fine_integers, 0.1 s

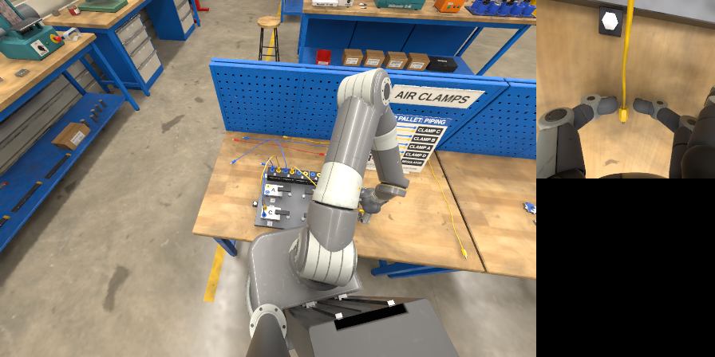R 267 -356 12, 6 5 -100, 97 -24 5, 20, tips 0 -23 158, 30 125 157, 0 21 160, -30 125 156. Base. Camera 7 143 890, 51 -10 -85, -19 -98 0
26668,-35560,1236,24666,19387,1245,2042,0,-2289,15755,3035,12492,15683,0,2083,15964,-3034,12498,15640,0,0,0

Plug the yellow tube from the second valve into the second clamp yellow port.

26670,-35575,1268,24663,19390,1244,1454,0,-1999,15755,3034,12431,15647,0,1690,15964,-3034,12503,15634,-3,0,1
